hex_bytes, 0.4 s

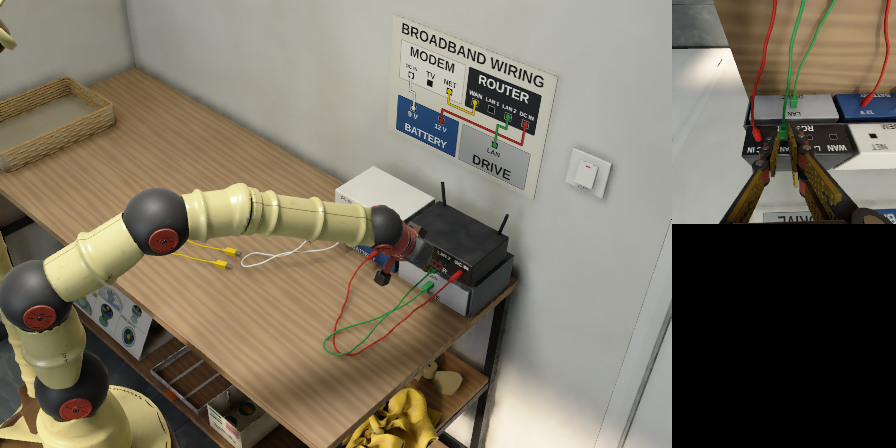R 212 1135 1285, 45 75 49, -75 1 67, 14. Camera 1277, 0 62 78, 100 0 0

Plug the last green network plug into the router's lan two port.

7A380084C800800800FFF
